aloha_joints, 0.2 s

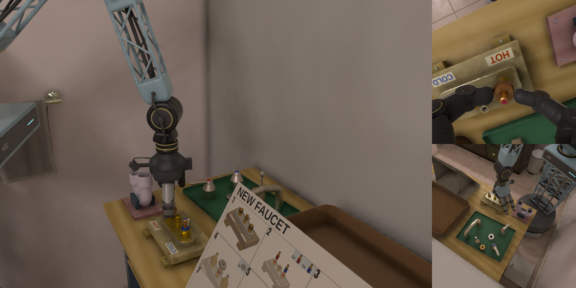R joints 6 40 -2 123 5 17 -99, 582 -66 883, 0 1 -100, 6 100 1, 28, tips 0 -27 158, 30 125 156, 0 24 160, -30 125 157. Torso joints 593. Camera 597 -1047 1453, 11 93 -36, 99 -12 -1
[0.101, 0.695, -0.033, 2.155, 0.089, 0.297, -1.722, 0.18, 0.000, -0.027, 0.158, 0.030, 0.125, 0.156, 0.000, 0.024, 0.160, -0.030, 0.125, 0.157, 0.593]

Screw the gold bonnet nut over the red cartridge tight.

[0.101, 0.695, -0.033, 2.155, 0.089, 0.297, -1.721, 0.08, 0.000, -0.027, 0.157, 0.030, 0.123, 0.158, 0.000, 0.020, 0.158, -0.030, 0.124, 0.158, 0.593]
